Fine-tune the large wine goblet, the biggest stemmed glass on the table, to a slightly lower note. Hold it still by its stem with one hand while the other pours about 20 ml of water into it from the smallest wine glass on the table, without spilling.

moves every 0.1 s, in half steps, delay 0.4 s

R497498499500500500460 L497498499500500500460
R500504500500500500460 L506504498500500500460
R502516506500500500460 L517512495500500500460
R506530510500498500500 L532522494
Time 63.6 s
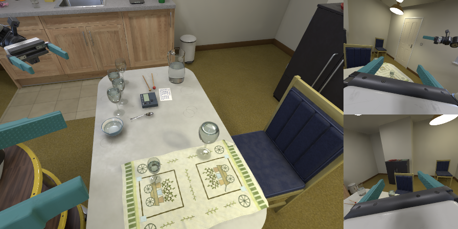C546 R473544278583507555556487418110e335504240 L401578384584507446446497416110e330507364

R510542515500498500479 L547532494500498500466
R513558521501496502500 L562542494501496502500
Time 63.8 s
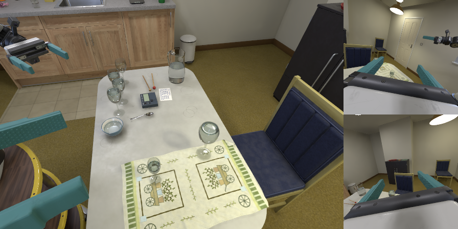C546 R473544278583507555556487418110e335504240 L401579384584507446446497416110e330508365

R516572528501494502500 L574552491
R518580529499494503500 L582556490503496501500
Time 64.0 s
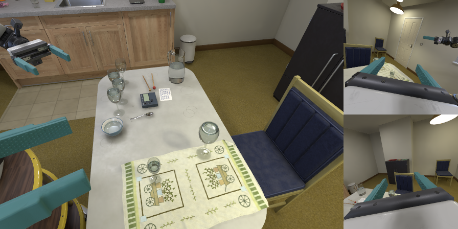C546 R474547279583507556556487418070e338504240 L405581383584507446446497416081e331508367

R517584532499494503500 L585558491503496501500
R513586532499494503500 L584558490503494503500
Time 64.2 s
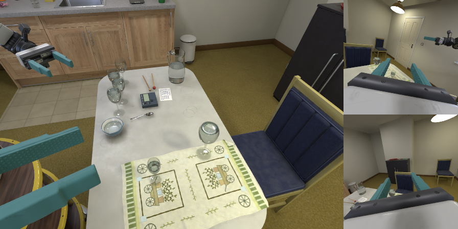C546 R475554282582508557557487419068e344503240 L412586383584507447447497415068e332510372

R512586530499492503500 L584558490502494504500
R512584530499492503500 L583558492502494504500
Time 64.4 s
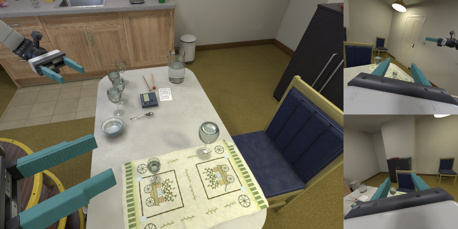C546 R478563285581509559559488420068e353503240 L421592382585508447448497415068e334514378

R510586530499492503500 L585558491503494503500e542550556
R508586529499490503500 L585558491503492503500
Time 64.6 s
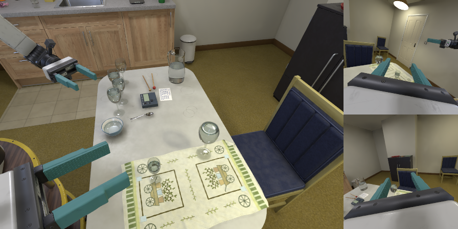C546 R479572289579510560561488422068e363504240 L431599381585509449449497414068e338518385

R508586529500490504500 L583558492502492504500
R505588528500490504500 L585558491502492504500
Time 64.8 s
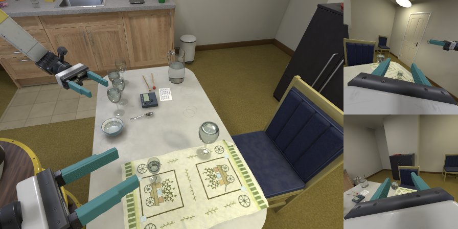C546 R481582292577511563564488424068e374505241 L440605380586510450450497413068e343523391

R503588529500488504500 L585558491503492503500
R503588529500488504500 L585558491503492503500
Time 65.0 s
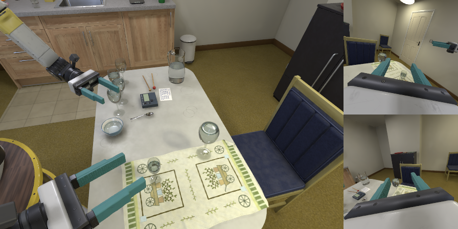C546 R482591296575512566567488426068e385509242 L450612379587511452452497412068e348528397

R501588530498486505500 L583558492503492503500
R499588529498486505500 L583558492503490503500
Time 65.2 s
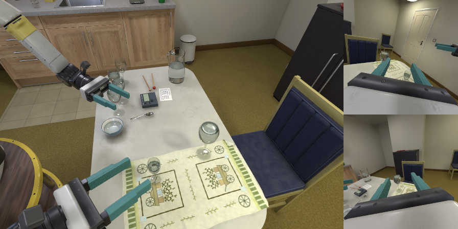C546 R483601300572513568570490429068e396513243 L459618378588512454454497411068e354535402

R498586527498486505500 L583560492503490503500
R497588529498486505500 L585560491502490506500
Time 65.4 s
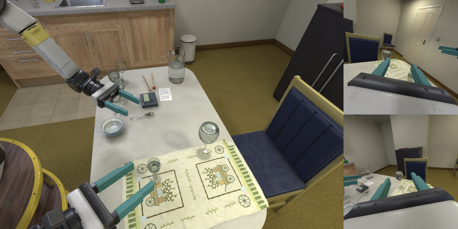C546 R484611303568515571573491432068e407519244 L469625377589514457457497410068e361541405

R495588530498486505500 L584560494502490506500
R493588531498484505500 L584558494504488505500
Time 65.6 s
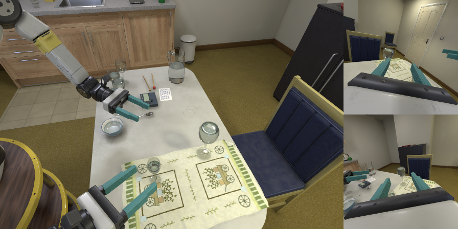C546 R484621306564517575577492436068e415526245 L478632376590515459459497409068e368548407

R492588529499484507500 L584560494504488505500
R492588529499484507500 L583560492504488505500
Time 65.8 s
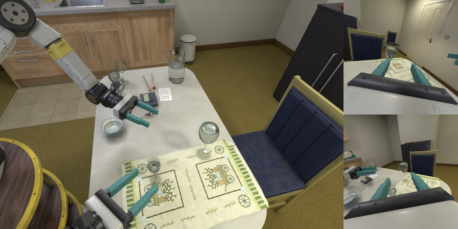C546 R484631310560518578580493441068e423533246 L488639375591517462462497407068e376554407

R491586532498484505500 L583560492504488505500
R490586534498484505500 L583560492504488505500
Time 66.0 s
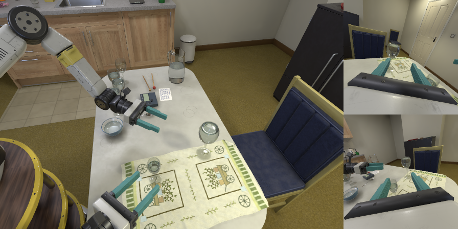C546 R483641313555520581584494445068e430541247 L497645375592519466466498406068e383561407

R491584536497484508500 L582560495504488505500
R495574535498486505500 L576558495503488503500
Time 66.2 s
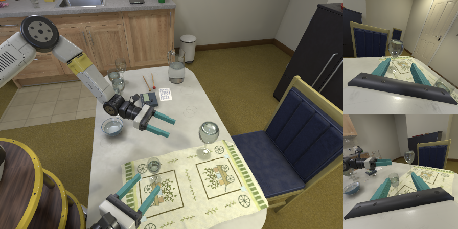C546 R483651317549522584587496451068e436550248 L507652374593521470469498405068e391567404

R498560533499488503500 L567552494503490503500
R500544526499492503500 L550538495e534554473
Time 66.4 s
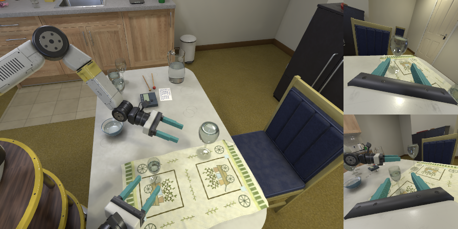C546 R482658319545523586589497455068e438554249 L514657373593522473472499404068e394571403

R503526518 L531522496500496500500e520540485
R502510510 L515510500500496500500e511524491
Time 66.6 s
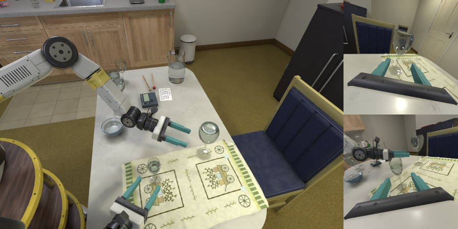C546 R481669325538525589592499461068e444566253 L525666372594525477477499403068e404581397

hold
L498498501
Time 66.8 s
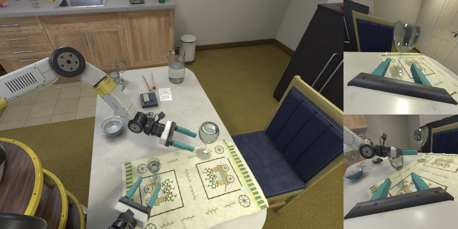C546 R482675328534525591594500465068e446571255 L531671371594526479479500402068e408587394

hold
hold
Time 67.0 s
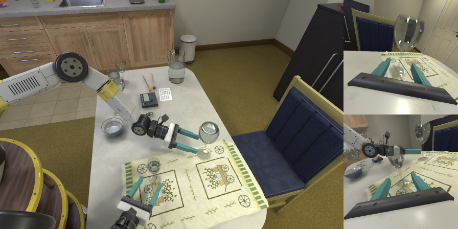C546 R482676329534525591594500465068e446572256 L533673371595526480480500402068e409589393

hold
R497498499
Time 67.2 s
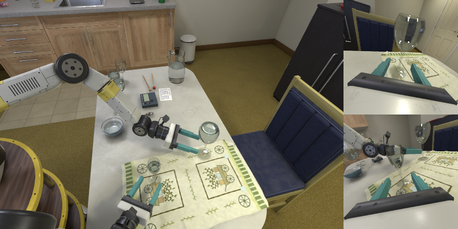C546 R482676329534526590594500465068e446572256 L533673371595526481480500402068e409589393

L497496499
R497496499
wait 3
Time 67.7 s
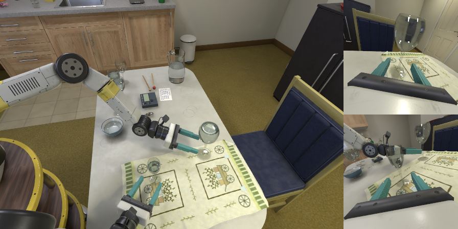C546 R482676329534526590594500465068e446572256 L533672371595526481480500402068e409589393

R500502504 L504500498
R503504512 L512502497
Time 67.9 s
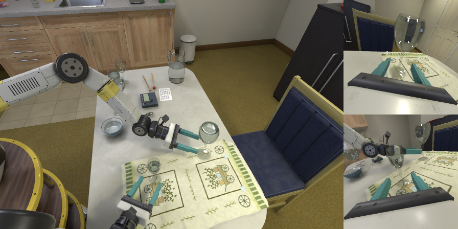C546 R482676329534526590594500465068e446572256 L533672371595526481480500402068e409589393

R508508525 L524506495
R514510535 L533510491
R516512539 L539512491
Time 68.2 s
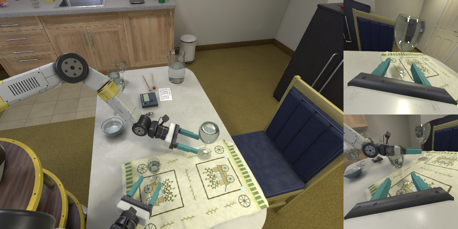C546 R482676329534526590594500465068e446572256 L533673371595526481480500402068e410589393

R513510538498502501460 L537512489500502500460
R509506527498502501460e502510525 L526506494502500499460
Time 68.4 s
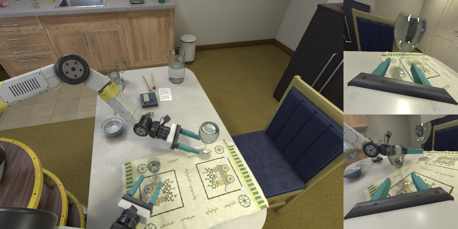C546 R483677332534526590594500465068e446574257 L536673371595526481480500402068e411591392

R504502516500500500460e501510519 L516500496502500499460
R500500506 L507500495500500500500
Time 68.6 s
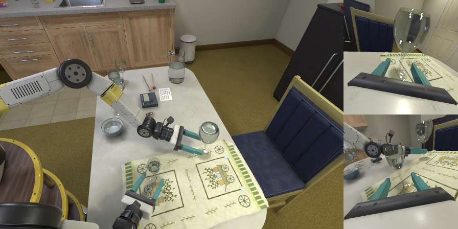C546 R485679337534526591594500465068e447576260 L540675369595526481480500402068e413595389

R499500503500500500460 L502498499500500500460
R498500501500500500477 L499498498500500500472
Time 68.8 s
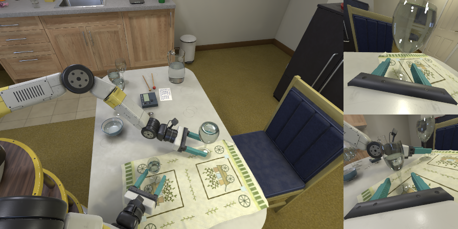C546 R486680340534526590593500464068e447576262 L544676369595526480480500402068e414598387

hold
L497498499
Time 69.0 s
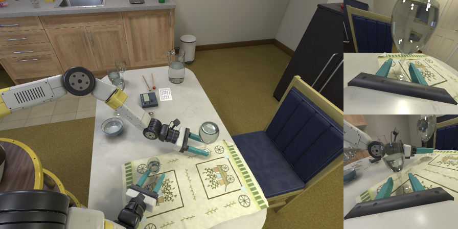C546 R486680341534526590593500464030e447577264 L545676369595526480480500402035e415599387

hold
hold
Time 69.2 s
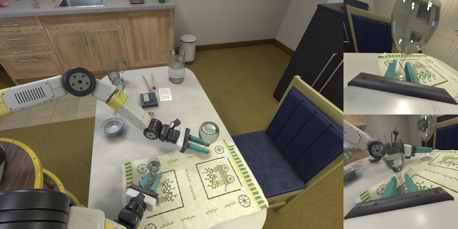C546 R486680341534526590593500464028e447577264 L545676369595526480479500402028e415599386

hold
hold
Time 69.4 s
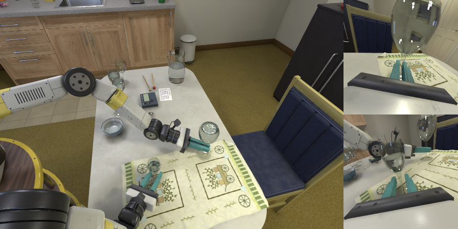C546 R486680341534526590593500464012e447577264 L545677369595526480480500402009e415599386

R497498499500500500497
hold
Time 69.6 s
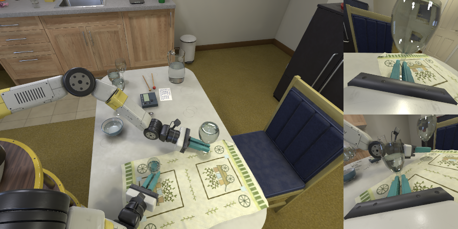C546 R486680341534526590593500464009e447577264 L545677369595526480480500402009e415599386

hold
R499498498
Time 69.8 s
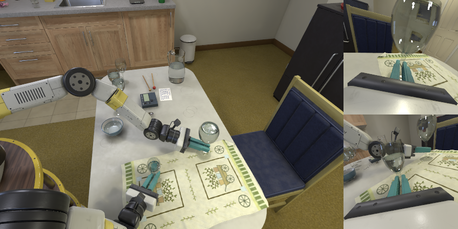C546 R486680341534526590593500464009e447577264 L545677369595526480480500402009e415599386

R499494498
R497486497
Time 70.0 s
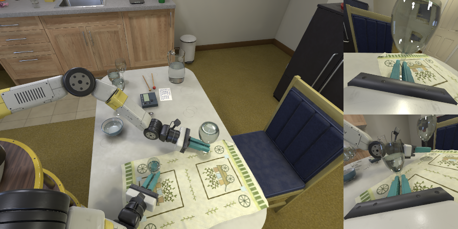C546 R486680341534526590593500464009e447577264 L545677369595526480480500402009e415599387

R496470495
R499454492
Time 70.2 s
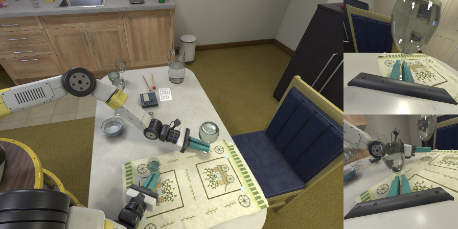C546 R486680341534526590593500464009e447577264 L545677369595526480480500402009e415599387

R513440484498502496500
R531432476496504491500
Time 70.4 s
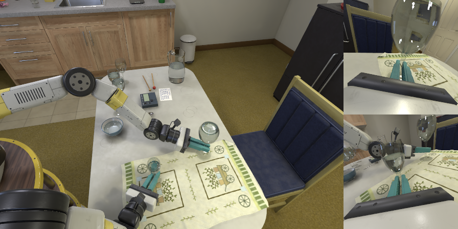C546 R486679341534526590593500464009e447576263 L545677369595526480480500402009e415599387

R551436473495506487500
R570446476493508483500
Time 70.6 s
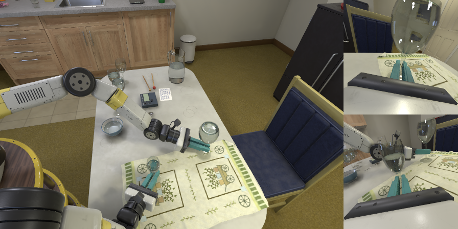C546 R486674340534526590593500464008e445571262 L545677369595526480480500402009e415599387

R584458483492508481500
R591464491492508480500
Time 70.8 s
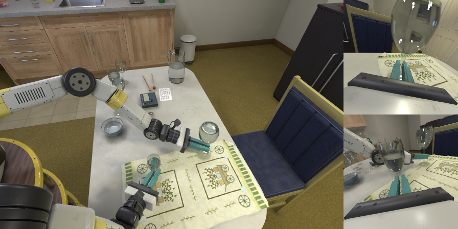C546 R488669338536526589593498463009e444568262 L545677369594526480480500402009e415599387

R592470497492510480500
R590474504492510480500e506516526
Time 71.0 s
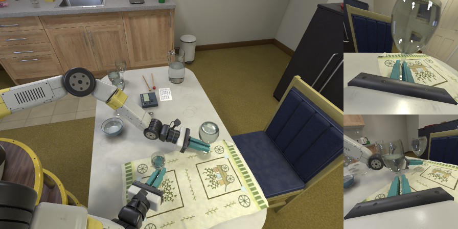C546 R497661335541527587591490460009e442561260 L545677369594526480480500402009e415599387

R591476513490508480500
R592478519489508479500
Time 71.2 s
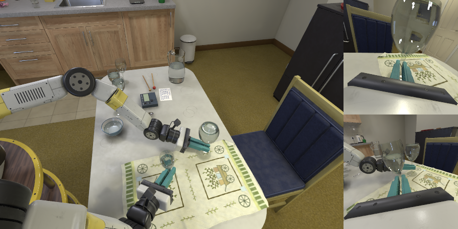C546 R508658334545526585589482458009e441560260 L545677369595526480480500402009e415599387

R590480524489508479500
R586482532489508479500
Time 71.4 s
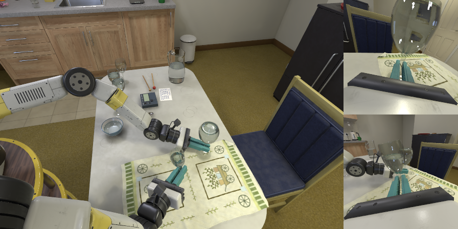C546 R518655334550525583586474456008e442561263 L545677369595526480480500402009e415599387

R584482537487508479500
R579482546487506477500
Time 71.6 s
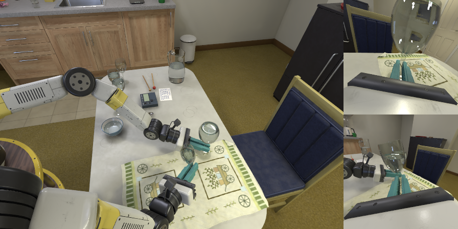C546 R528653336554525580582466455008e443564265 L545677369595526480480500402009e415599387

R575482552487504477500
R568484556487504477500
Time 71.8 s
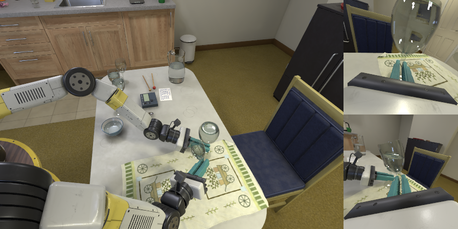C546 R536651339557524579580459455008e443565267 L545677369595526480480500402009e415599387

R559486554487504479500
R546490548490502480500
